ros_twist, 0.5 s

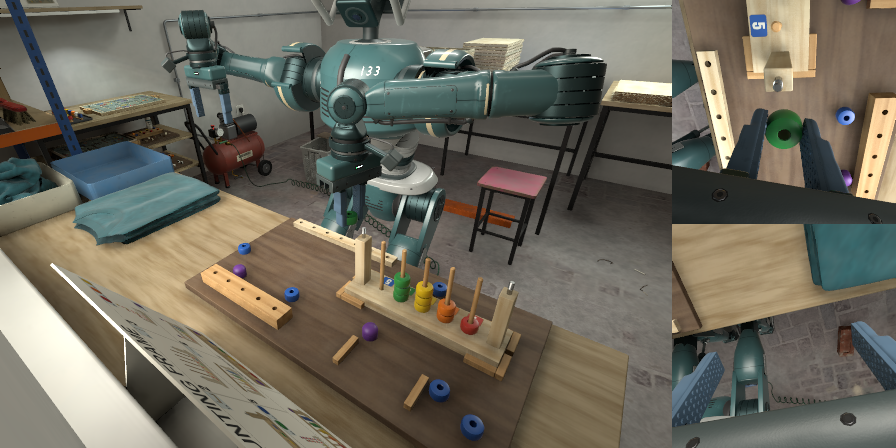R 286 -321 281, 0 0 -100, 0 -100 0, 110. L 374 186 186, 0 -1 -100, 97 -25 0, 29. Base. Camera 848 534 530, -66 -53 -52, -61 79 -3

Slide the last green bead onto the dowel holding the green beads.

right_twist: {linear: {x: 0.000, y: 0.000, z: 0.000}, angular: {x: 0.00, y: 0.00, z: 0.00}}
right_gripper: {position: 0.110}
left_twist: {linear: {x: -0.008, y: 0.203, z: 0.009}, angular: {x: 0.00, y: 0.00, z: 0.00}}
left_gripper: {position: 0.024}
cmd_vel: {linear: {x: 0.000, y: 0.000}, angular: {z: 0.000}}
